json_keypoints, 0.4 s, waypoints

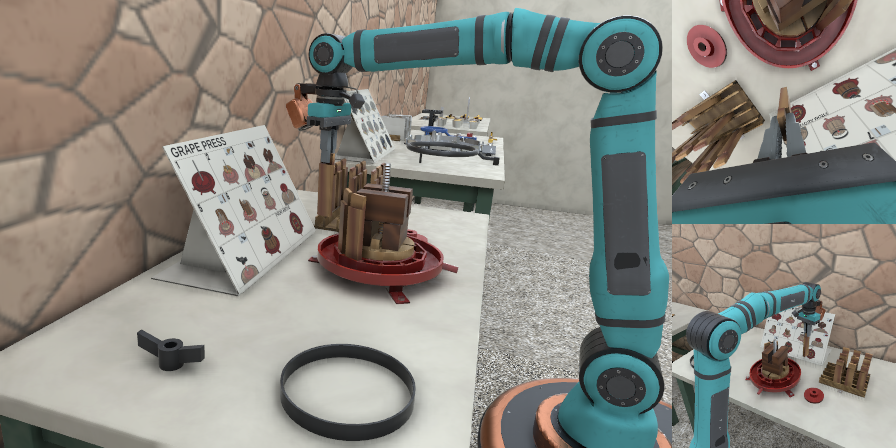R 708 -164 218, 0 0 -100, 37 93 0, 8. Base. Camera 465 961 418, 18 -94 -30, -98 -20 5
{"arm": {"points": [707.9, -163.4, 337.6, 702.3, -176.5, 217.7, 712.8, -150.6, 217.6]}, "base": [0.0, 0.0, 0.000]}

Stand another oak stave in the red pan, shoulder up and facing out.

{"arm": {"points": [681.6, -85.5, 337.4, 671.4, -87.8, 217.4, 690.8, -83.1, 217.3]}, "base": [0.3, 0.4, 0.000]}
